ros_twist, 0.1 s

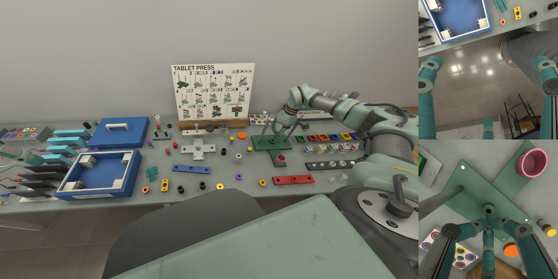R 462 -542 106, 0 0 -100, 10 100 0, 6, tips 0 -10 146, 10 6 146, -11 6 146. L 328 329 451, 0 0 -100, 0 -100 0, 142, tips 0 82 147, 71 -41 147, -71 -41 147. Base. Camera 97 -25 681, 59 -20 -78, -31 -95 0

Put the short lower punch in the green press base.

right_twist: {linear: {x: 0.004, y: 0.000, z: -0.027}, angular: {x: 0.00, y: 0.00, z: 0.00}}
right_gripper: {position: 0.000}
right_thumb: {thumb_x: 0.000, thumb_y: 0.000, thumb_z: 0.000}
right_index: {index_x: 0.000, index_y: 0.000, index_z: 0.000}
right_middle: {middle_x: 0.000, middle_y: 0.000, middle_z: 0.000}
left_twist: {linear: {x: 0.000, y: 0.000, z: 0.000}, angular: {x: 0.00, y: 0.00, z: 0.00}}
left_gripper: {position: 0.142}
left_thumb: {thumb_x: 0.000, thumb_y: 0.000, thumb_z: 0.000}
left_index: {index_x: 0.000, index_y: 0.000, index_z: 0.000}
left_middle: {middle_x: 0.000, middle_y: 0.000, middle_z: 0.000}
cmd_vel: {linear: {x: 0.000, y: 0.000}, angular: {z: 0.00}}
